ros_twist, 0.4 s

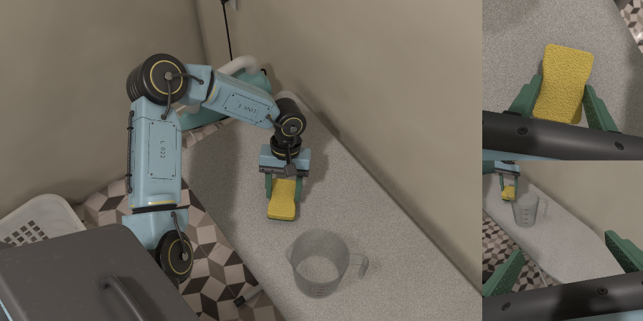R 391 -23 1207, 18 88 -45, 90 4 43, 110. L 201 514 929, 2 -42 -91, -100 -3 -1, 55. Camera 296 -66 2163, -15 46 -87, 98 18 -7

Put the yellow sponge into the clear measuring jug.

right_twist: {linear: {x: 0.000, y: 0.000, z: 0.000}, angular: {x: 0.00, y: 0.00, z: 0.00}}
right_gripper: {position: 0.110}
left_twist: {linear: {x: 0.000, y: -0.001, z: 0.000}, angular: {x: 0.00, y: -0.01, z: 0.00}}
left_gripper: {position: 0.052}
